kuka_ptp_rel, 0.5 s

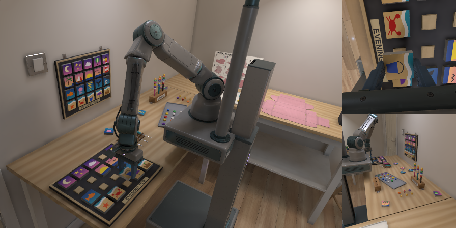R joints -45 51 40 110 -52 39 27, 179 467 881, 0 1 -100, 100 1 0, 49. Torso joints 592. Base. Camera -259 1006 1536, 40 -78 -48, -86 -50 9

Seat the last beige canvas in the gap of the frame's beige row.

PTP_REL {A1 -2.97, A2 4.48, A3 -4.69, A4 -1.27, A5 -3.84, A6 -4.17, A7 2.62}
GRIP(43.4)
